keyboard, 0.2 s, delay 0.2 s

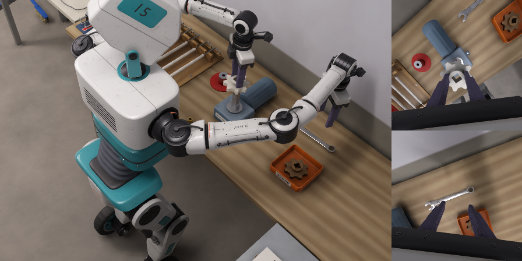R 494 1346 1087, 0 100 0, 26 0 -97, 63. L 178 1269 1186, -1 100 0, 26 0 -97, 41. Base. Camera 1495, 2 80 60, 100 -2 0

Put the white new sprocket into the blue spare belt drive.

L> x10
